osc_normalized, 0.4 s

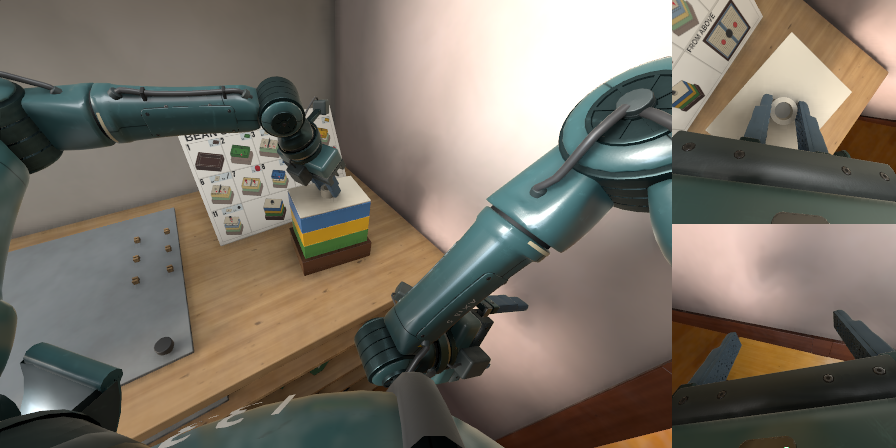R 352 -170 93, 48 -82 -33, 38 -15 91, 110. L 543 156 183, 43 -19 -88, -40 -92 0, 28. Base. Camera 110 22 488, 72 19 -67, 26 -97 0

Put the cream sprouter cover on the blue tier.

[0.000, 0.000, 0.000, 0.000, 0.000, 0.000, -1.00, 0.000, -0.001, -0.014, 0.000, 0.000, 0.000, 0.29, 0.000, 0.000, 0.000]
